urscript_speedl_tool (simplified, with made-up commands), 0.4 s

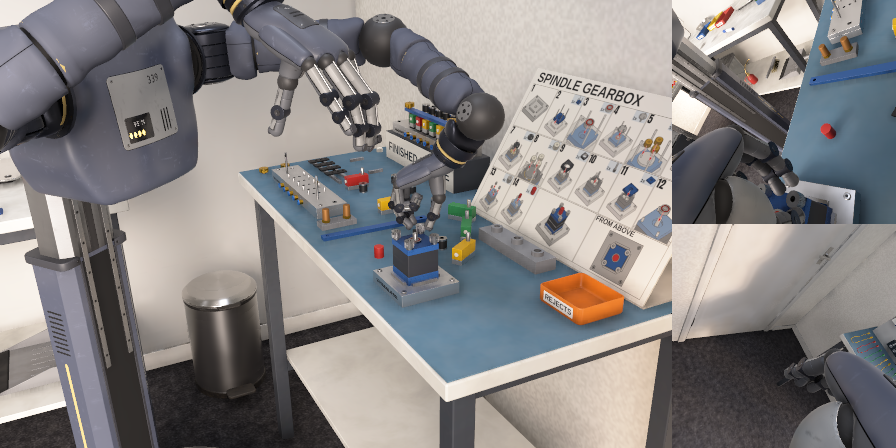R -25 192 729, 0 100 0, 87 0 -49, 96, tips 15 -12 123, 21 106 124, 4 106 125, -13 107 122, -28 104 102. L 119 464 1117, -2 100 -1, 88 1 -47, 17, tips 15 -30 125, 24 -63 125, 7 -63 125, -10 -40 66, -22 -39 59. Base. Camera 575, -2 38 92, 100 5 0

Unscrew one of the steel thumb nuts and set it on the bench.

right: speedl(in_tool([0.000, 0.000, 0.000, 0.00, 0.00, 0.00]), a=5)
right: rq_move(0)
right: set_thumb([0.000, 0.000, 0.000])
right: set_index([0.000, 0.000, 0.000])
right: set_middle([0.000, 0.000, 0.000])
right: set_ring([0.000, 0.000, 0.000])
right: set_little([0.000, 0.000, 0.000])
left: speedl(in_tool([0.000, 0.002, 0.006, 0.00, 0.00, 0.63]), a=5)
left: rq_move(208)
left: set_thumb([0.000, 0.000, 0.000])
left: set_index([0.000, 0.000, 0.000])
left: set_middle([0.000, 0.000, 0.000])
left: set_ring([0.000, 0.000, 0.000])
left: set_little([0.000, 0.000, 0.000])
set_base([0.000, 0.000, 0.000])
